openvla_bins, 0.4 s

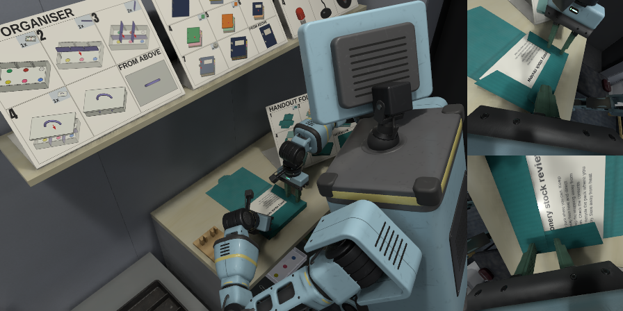R 227 157 1409, 11 80 59, -69 -36 62, 36. L 119 222 1290, 51 11 85, 84 16 -52, 0. Base. Camera 1063, -6 -77 -63

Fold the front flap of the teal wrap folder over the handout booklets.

128 128 128 128 128 128 83 131 134 126 156 139 159 2 128 128 128
